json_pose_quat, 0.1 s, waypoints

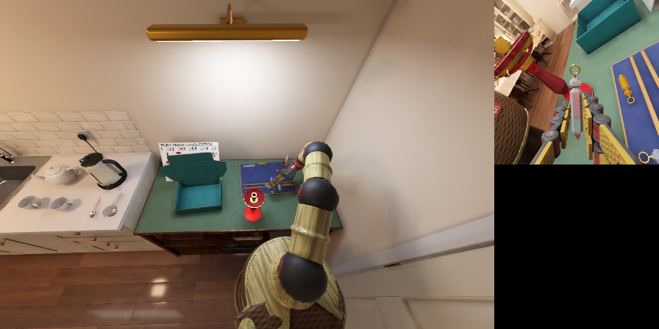R 510 -205 134, -17 88 -44, 77 -16 -62, 16. Base. Camera 50 156 1080, 58 -24 -78, -38 -93 0
{"arm": {"position": [0.510, -0.205, 0.134], "rotation": [0.505, -0.742, -0.408, -0.165], "gripper": 0.016}, "base": [0.000, 0.000, 0.000]}

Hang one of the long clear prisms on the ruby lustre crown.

{"arm": {"position": [0.478, -0.183, 0.141], "rotation": [0.530, -0.640, -0.458, -0.315], "gripper": 0.000}}
